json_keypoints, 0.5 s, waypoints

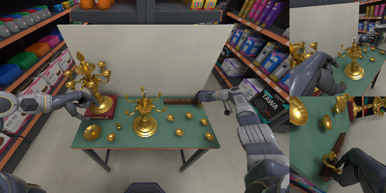R 663 -384 49, 61 1 -79, 0 100 1, 0, tips 15 35 124, 17 57 125, 7 44 72, -10 41 64, -21 39 58. L 387 211 292, -6 -52 -85, -90 40 -18, 32, tips 15 -14 124, 15 -79 125, 6 -43 74, -10 -40 66, -21 -39 59. Base. Head 0 47. Camera 114 0 672, 68 0 -73, 0 -100 0
{"right": {"points": [590.1, -384.8, 143.8, 663.4, -394.1, 48.7, 663.5, -373.7, 48.9], "thumb": [15.1, 34.9, 123.6], "index": [17.3, 57.0, 124.9], "middle": [6.7, 43.6, 72.3], "ring": [-10.0, 40.6, 64.1], "little": [-20.9, 39.1, 57.8]}, "left": {"points": [394.4, 273.7, 393.7, 363.4, 221.3, 287.1, 409.9, 200.5, 296.3], "thumb": [14.6, -14.4, 124.4], "index": [14.9, -78.9, 125.4], "middle": [6.0, -43.5, 74.3], "ring": [-9.7, -40.3, 65.8], "little": [-21.4, -39.0, 59.4]}, "base": [0.0, 0.0, 0.000], "head": [-0.001, 0.819]}

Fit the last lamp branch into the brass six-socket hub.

{"right": {"points": [577.0, -372.3, 199.2, 649.9, -380.6, 103.8, 649.7, -360.6, 104.0], "thumb": [18.9, 63.7, 110.4], "index": [21.8, 29.7, 110.7], "middle": [6.7, 43.7, 67.2], "ring": [-9.9, 40.5, 59.8], "little": [-20.3, 39.0, 54.0]}, "left": {"points": [393.8, 273.7, 393.9, 362.7, 221.3, 287.2, 409.5, 200.4, 296.6], "thumb": [14.7, -14.4, 124.4], "index": [14.9, -78.7, 125.4], "middle": [6.0, -43.5, 74.4], "little": [-21.3, -39.1, 58.8]}}
